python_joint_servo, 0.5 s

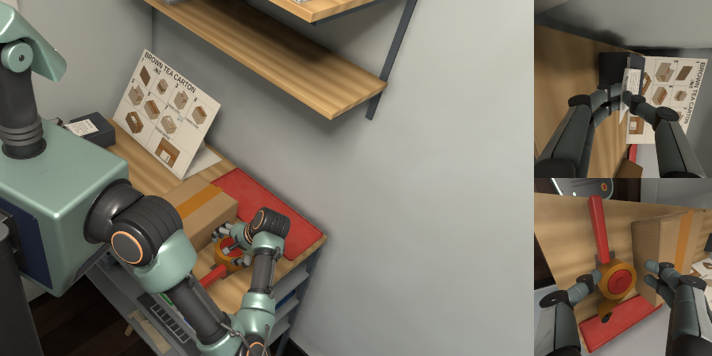R joints -7 43 120 68 -86 -51, 401 -251 143, 14 48 -86, 23 83 50, 59, tips 0 -39 145, 12 38 147, -12 38 147. L joints -12 46 86 85 -16 133, 558 478 90, 88 -13 -46, 44 -15 89, 0, tips 0 6 144, 12 -6 145, -12 -5 146. Torso joints 832. Base. Camera -374 -582 1178, 71 24 -67, 45 -88 16
right.servo_j([-0.127, 0.752, 2.102, 1.192, -1.501, -0.892])
right.gripper.move(0.059)
right.move_thumb(0.000, -0.039, 0.145)
right.move_index(0.012, 0.038, 0.147)
right.move_middle(-0.012, 0.038, 0.147)
left.servo_j([-0.213, 0.809, 1.502, 1.488, -0.281, 2.319])
left.gripper.move(0.000)
left.move_thumb(0.000, 0.006, 0.144)
left.move_index(0.012, -0.006, 0.145)
left.move_middle(-0.012, -0.005, 0.146)
torso.move(0.832)
base.move(0.000, 0.000, 0.000)

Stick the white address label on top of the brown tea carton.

right.servo_j([-0.125, 0.749, 2.101, 1.191, -1.504, -0.893])
right.gripper.move(0.060)
left.servo_j([-0.267, 0.921, 1.620, 1.297, -0.299, 2.629])
left.move_thumb(0.000, -0.022, 0.124)
left.move_index(0.012, 0.017, 0.132)
left.move_middle(-0.012, 0.019, 0.132)
base.move(0.000, 0.000, -0.001)
